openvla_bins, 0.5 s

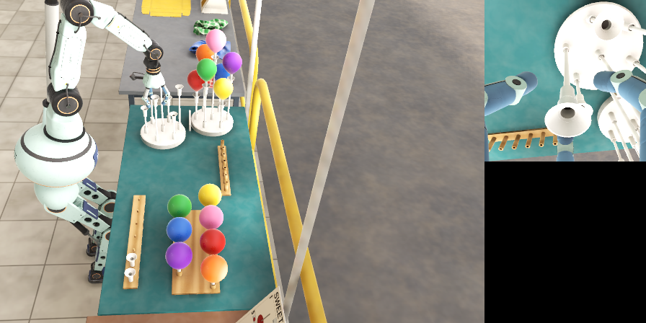R -393 -270 2085, -8 76 65, 54 -51 67, 61, tips 0 -39 146, 34 20 147, -33 19 147. Base. Camera 1435, 8 -76 -65

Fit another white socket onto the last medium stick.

129 116 118 128 128 128 101 128 131 128 124 125 128 131 125 128 128 128 128
